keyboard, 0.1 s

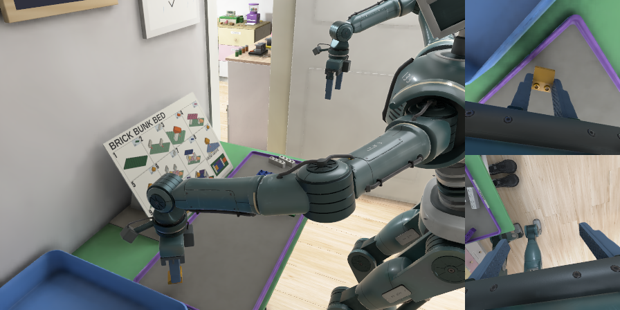R 362 445 1265, 0 100 0, 50 0 86, 110. L -132 612 574, -1 100 0, -16 0 99, 30. Base. Camera 675, 0 49 87, 100 1 0

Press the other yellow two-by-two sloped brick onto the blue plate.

L> d13 r11 w14 e2 x10
